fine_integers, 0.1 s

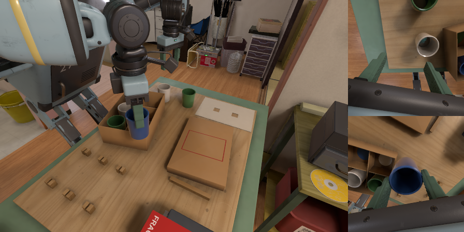R 539 -197 195, 0 0 -100, 71 -71 0, 58. L 436 185 164, -1 0 -100, -26 -97 0, 74. Base. Camera 763 -464 477, -32 70 -64, 90 44 4
53896,-19722,19472,29015,11999,9,5810,43611,18464,16397,31127,-4118,-193,7378,0,0,0

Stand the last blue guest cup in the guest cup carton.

51227,-14747,19472,28406,13378,10,5600,43600,18474,16376,31125,-4118,-193,7378,-19,-12,-2
